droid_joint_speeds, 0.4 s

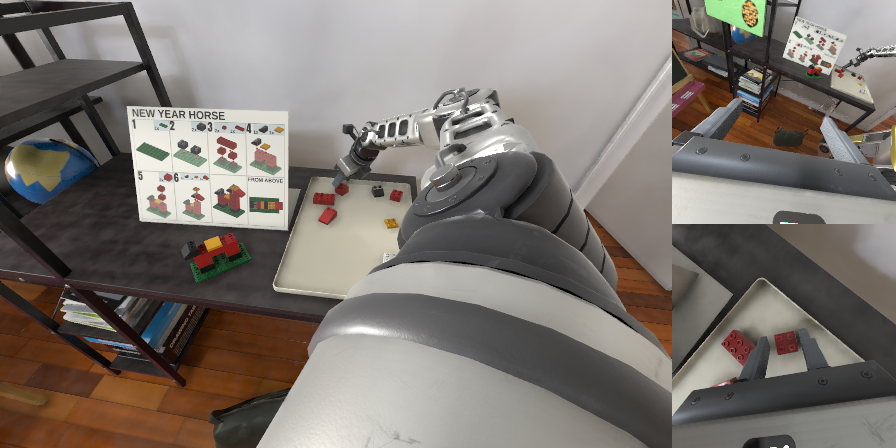R joints 44 81 -75 51 -57 33 -31, 403 -708 49, 51 -15 -85, -28 -96 0, 42. L joints -29 48 57 107 124 -88 122, 318 401 276, 53 -78 -34, -82 -57 4, 110. Torso joints 394. Base. Head -62 43. Camera 80 -73 523, 35 -65 -68, -88 -48 0

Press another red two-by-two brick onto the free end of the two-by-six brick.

[-0.03, -0.03, 0.00, -0.03, 0.05, -0.02, -0.04, 0.62, 0.00, 0.00, 0.00, 0.00, 0.00, 0.00, 0.00, 0.00, 0.000, 0.000, 0.000, 0.000, 0.00, 0.00]
